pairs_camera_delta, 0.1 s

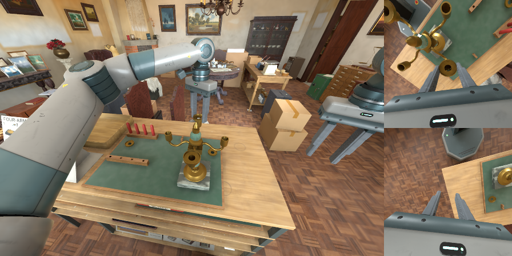R 391 80 385, 0 80 60, -85 -31 42, 46. L 32 -50 579, 0 82 58, -69 -42 60, 54. Base. Camera 1444, 0 -80 -60

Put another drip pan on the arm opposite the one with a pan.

R: position x=+0 y=+0 z=+0 | L: position x=-1 y=+7 z=+4 grip=-6 | base forward=+0 left=+0 turn_left=+0.0
